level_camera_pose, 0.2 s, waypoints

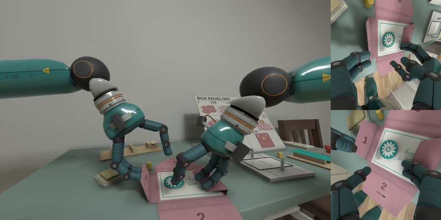R 55 154 257, -52 83 20, 77 35 54, 68, tips 0 -42 142, 12 41 143, -12 45 142. L -29 119 266, 55 83 7, 82 -56 11, 65, tips 0 41 141, 12 -40 141, -12 -40 141. Base. Head 9 0. Camera 191, 0 0 100, 100 0 0
R514539314448583520577535554068t500500500i500500500m500500500 L493530317555583507582444511065t500500500i500500500m500500500 B500500500 E500500

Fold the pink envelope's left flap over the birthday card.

R514540314447583519576537553071i500499501m500507502 L498530317556583506582444511061t500501500i500503500m500504500 E499500
